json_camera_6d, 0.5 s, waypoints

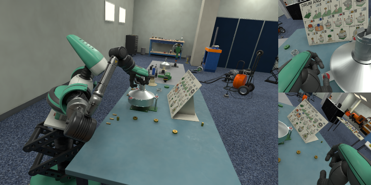R 5 -28 833, 2 86 51, 91 -23 35, 15, tips 17 26 106, 17 68 107, 7 43 74, -10 40 66, -21 39 59. L -15 -48 1377, 5 100 4, -94 6 -32, 15, tips 17 -26 107, 17 -68 108, 7 -44 74, -10 -40 66, -22 -39 59. Base. Camera 598, 8 -93 -37
{"right": {"position": [0.005, -0.028, 0.833], "rotation": [-0.414, -0.457, 0.787, 0.910, -0.229, 0.346], "gripper": 0.015, "thumb": [0.017, 0.026, 0.106], "index": [0.017, 0.068, 0.107], "middle": [0.007, 0.043, 0.074], "ring": [-0.010, 0.040, 0.066], "little": [-0.021, 0.039, 0.059]}, "left": {"position": [-0.015, -0.048, 1.377], "rotation": [0.325, 0.027, -0.945, -0.945, 0.057, -0.323], "gripper": 0.015, "thumb": [0.017, -0.026, 0.107], "index": [0.017, -0.068, 0.108], "middle": [0.007, -0.044, 0.074], "ring": [-0.010, -0.040, 0.066], "little": [-0.022, -0.039, 0.059]}, "base": [0.000, 0.000, 0.000]}

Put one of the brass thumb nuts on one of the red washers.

{"right": {"position": [0.004, -0.028, 0.833], "rotation": [-0.414, -0.457, 0.787, 0.910, -0.230, 0.346], "gripper": 0.015, "thumb": [0.017, 0.025, 0.107], "index": [0.017, 0.068, 0.108], "middle": [0.007, 0.043, 0.075], "ring": [-0.010, 0.040, 0.065], "little": [-0.021, 0.039, 0.059]}, "left": {"position": [-0.012, -0.075, 1.366], "rotation": [0.324, 0.027, -0.946, -0.945, 0.056, -0.323], "gripper": 0.015, "thumb": [0.017, -0.026, 0.107], "index": [0.017, -0.068, 0.108], "middle": [0.007, -0.044, 0.074], "ring": [-0.010, -0.040, 0.066], "little": [-0.021, -0.039, 0.059]}, "base": [0.000, 0.000, 0.000]}
